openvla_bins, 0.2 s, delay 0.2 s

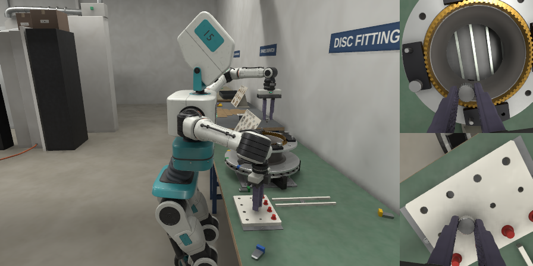R 252 319 1103, 0 96 28, 59 -23 77, 28. L 398 -90 1483, 1 96 28, -100 2 -3, 28. Base. Camera 665, -1 -96 -28

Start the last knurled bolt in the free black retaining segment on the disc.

128 102 120 128 128 128 27 128 128 128 128 128 128 27 128 128 128
